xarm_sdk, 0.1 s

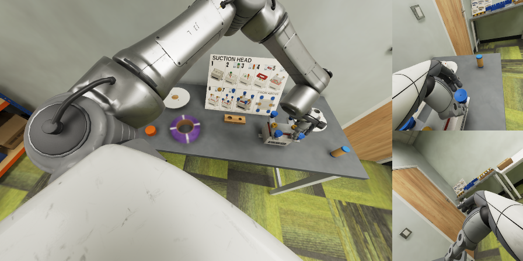R 378 -479 326, 94 30 -17, 31 -95 6, 104, tips 9 -10 133, 25 112 135, 7 113 135, -11 113 131. L 626 -132 135, -7 -25 -96, -92 39 -3, 39, tips 14 -22 134, 26 -78 135, 6 -77 136, -11 -44 64. Base. Head 38 57. Camera 110 40 621, 43 34 -83, 62 -79 0
right.set_servo_cartesian([378.0, -478.7, 325.9, 159.5, -79.4, 38.4])
right.set_gripper_position(850)
right.move_thumb(8.8, -10.0, 133.1)
right.move_index(24.9, 112.2, 134.9)
right.move_middle(6.5, 112.7, 135.3)
right.move_ring(-11.4, 113.1, 131.3)
left.set_servo_cartesian([626.3, -131.5, 134.9, -178.0, -15.1, -113.5])
left.set_gripper_position(321)
left.move_thumb(13.9, -22.2, 134.2)
left.move_index(26.1, -77.7, 135.5)
left.move_middle(6.3, -77.2, 135.6)
left.move_ring(-10.7, -44.0, 64.5)
base.move(0.0, 0.0, 0.0)
head.move(38.1, 56.5)

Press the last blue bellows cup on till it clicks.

right.set_servo_cartesian([378.2, -478.8, 325.8, 159.1, -79.3, 38.8])
left.set_servo_cartesian([626.9, -131.3, 143.0, -176.9, -15.1, -113.8])
left.set_gripper_position(315)
left.move_thumb(14.2, -23.2, 134.3)
left.move_index(26.1, -77.5, 135.4)
left.move_middle(6.3, -78.0, 135.6)
left.move_ring(-10.7, -44.0, 70.5)
base.move(-0.1, 0.1, 0.0)
head.move(37.9, 56.5)
